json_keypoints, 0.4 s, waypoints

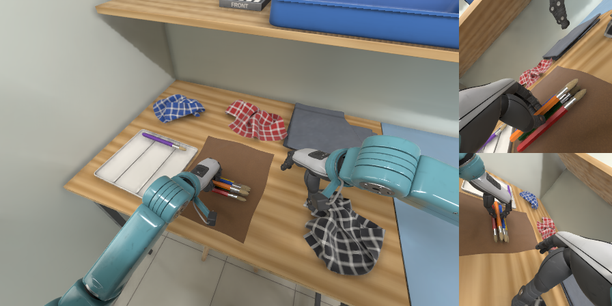R 450 -110 902, 0 0 -100, 88 47 0, 96, tips 15 -12 123, 21 106 124, 4 106 125. L 482 107 815, 29 -6 -96, -93 22 -29, 8, tips 15 -36 124, 21 -59 125, 4 -59 125. Base. Head 9 49. Camera 160 12 1323, 65 10 -75, 15 -99 0
{"right": {"points": [449.4, -110.3, 1022.2, 398.4, -136.9, 902.0, 501.0, -82.8, 902.5], "thumb": [15.1, -12.1, 123.1], "index": [21.2, 105.7, 124.2], "middle": [4.0, 106.4, 125.3]}, "left": {"points": [447.3, 114.7, 930.1, 468.5, 110.3, 811.2, 494.6, 104.0, 819.5], "thumb": [14.8, -35.6, 124.0], "index": [21.1, -58.7, 125.1], "middle": [3.9, -58.9, 125.0]}, "base": [0.0, 0.0, 0.000], "head": [0.151, 0.851]}

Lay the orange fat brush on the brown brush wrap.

{"right": {"points": [447.9, -110.4, 1022.2, 398.7, -137.3, 901.3, 500.8, -82.3, 903.1], "thumb": [15.0, -12.0, 123.1], "index": [21.2, 105.6, 124.3], "middle": [4.0, 106.3, 125.3]}, "left": {"points": [447.2, 115.7, 930.3, 466.5, 110.7, 810.9, 496.9, 103.6, 820.6], "thumb": [14.7, -34.2, 124.2], "index": [21.4, -61.5, 125.5], "middle": [3.8, -62.0, 125.4]}, "base": [0.1, -0.1, 0.000]}
